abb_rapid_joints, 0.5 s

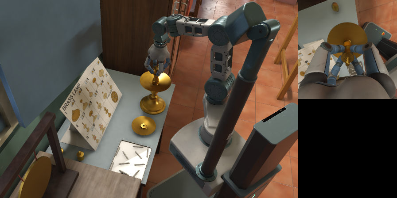R joints 37 -60 5 110 0 65 -139, 501 26 270, 0 0 -100, -95 32 0, 29, tips 0 -24 157, 24 0 157, 0 24 158, -24 0 158. Torso joints 571. Base. Camera -376 748 1217, 55 -43 -72, -56 -83 7
MoveAbsJ [37.4,-59.8,5.1,110.2,0.3,64.7,-138.9], vmax, fine, tool0;
g_MoveTo 28.7;
Set_thumb [0.0,-24.0,157.0];
Set_index [24.0,0.0,157.2];
Set_middle [0.0,23.6,158.0];
Set_ring [-24.0,0.0,157.7];
Set_torso [571.2];
Set_base [0.0,0.0,0.0];

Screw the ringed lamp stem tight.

MoveAbsJ [37.3,-59.6,5.1,110.2,0.2,64.7,-138.1], vmax, fine, tool0;
g_MoveTo 19.4;
Set_thumb [0.0,-20.0,157.0];
Set_index [20.0,0.0,157.2];
Set_middle [0.0,17.6,157.0];
Set_ring [-18.0,0.0,156.7];
